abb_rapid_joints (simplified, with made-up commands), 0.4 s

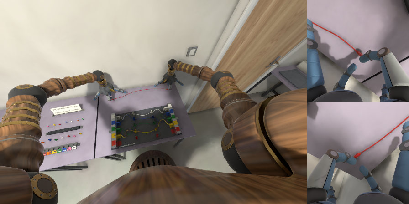R joints 40 67 -100 63 73 -71 37, 788 -324 892, 0 0 -100, 99 -15 0, 20, tips 0 -20 163, 146 0 158, 0 19 163, -146 0 157. L joints 34 77 -117 66 -92 60 -139, 780 274 891, 0 0 -100, -100 -8 0, 20, tips 0 20 163, 146 0 157, 0 -20 163, -146 0 157. Torso joints 524. Base. Camera 108 -15 1753, 52 -11 -85, -21 -98 0
T_ROB_R: MoveAbsJ [39.6,67.3,-100.1,63.0,73.1,-71.4,36.7], v10, fine, tool0;
T_ROB_R: g_MoveTo 19.7;
T_ROB_R: Set_thumb [0.0,-19.9,162.7];
T_ROB_R: Set_index [145.6,0.2,157.5];
T_ROB_R: Set_middle [0.3,19.3,162.6];
T_ROB_R: Set_ring [-146.3,0.0,157.3];
T_ROB_L: MoveAbsJ [33.8,77.1,-116.9,66.2,-91.8,60.3,-139.5], v10, fine, tool0;
T_ROB_L: g_MoveTo 19.7;
T_ROB_L: Set_thumb [0.0,19.7,162.8];
T_ROB_L: Set_index [146.1,-0.2,157.4];
T_ROB_L: Set_middle [0.0,-19.6,162.6];
T_ROB_L: Set_ring [-146.4,-0.1,157.2];
Set_torso [523.6];
Set_base [0.0,0.0,0.0];

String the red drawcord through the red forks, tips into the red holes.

T_ROB_R: MoveAbsJ [38.4,65.0,-101.0,60.9,71.9,-68.8,43.7], v100, fine, tool0;
T_ROB_R: g_MoveTo 20.1;
T_ROB_R: Set_thumb [0.0,-20.1,162.8];
T_ROB_R: Set_index [145.8,-0.2,157.4];
T_ROB_R: Set_middle [0.3,20.0,162.8];
T_ROB_R: Set_ring [-145.5,0.0,157.1];
T_ROB_L: MoveAbsJ [32.7,74.5,-118.1,64.3,-93.0,58.3,-138.3], v100, fine, tool0;
T_ROB_L: g_MoveTo 19.4;
T_ROB_L: Set_thumb [0.0,19.7,162.9];
T_ROB_L: Set_index [145.8,-0.2,157.6];
T_ROB_L: Set_middle [0.0,-19.9,162.8];
T_ROB_L: Set_ring [-146.3,-0.1,157.4];
